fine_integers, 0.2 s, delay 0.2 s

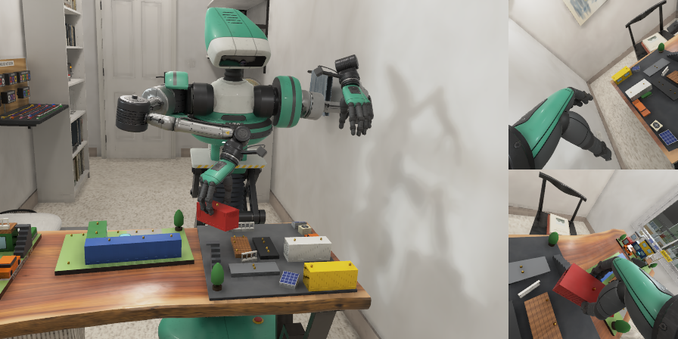R 467 -93 906, 2 0 -100, 58 -82 1, 46, tips 15 15 125, 24 76 125, 7 76 125, -10 42 56, -22 42 51. L 361 328 1125, 0 -1 -100, -100 1 0, 96, tips 15 12 123, 21 -106 124, 4 -106 125, -13 -107 122, -28 -104 102. Base. Camera 1654 -231 1336, -95 19 -25, 19 98 5
46679,-9321,90553,29887,9509,359,4577,1491,1519,12459,2356,7595,12530,653,7596,12539,-988,4185,5579,-2210,4181,5080,36054,32811,112547,22074,-22309,104,9600,1504,1199,12309,2111,-10566,12423,402,-10620,12530,-1256,-10690,12154,-2815,-10437,10222,0,0,0

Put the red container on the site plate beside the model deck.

42274,-17676,90560,30941,4728,231,3119,1609,3514,12133,2262,6631,12387,625,6556,12287,-1002,4170,5628,-2176,4182,5069,36042,32800,112556,22078,-22309,101,9600,1503,1199,12309,2111,-10566,12423,402,-10620,12530,-1256,-10690,12154,-2816,-10437,10222,0,-5,1
